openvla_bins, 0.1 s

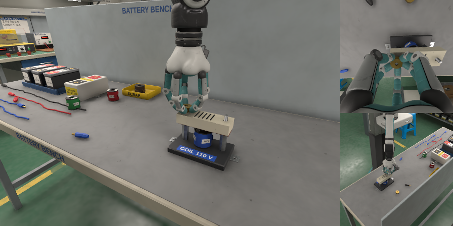R 42 -18 493, 0 91 42, 6 42 -90, 21, tips 0 -19 145, 19 -1 145, 14 12 145, -8 17 145, -19 -1 145. Base. Camera 1128, -1 -91 -42

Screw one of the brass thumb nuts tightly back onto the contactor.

128 128 128 128 128 128 11 128 128 128 128 128 128 128 128 128 128 128 128 128 128 128 128 128 128
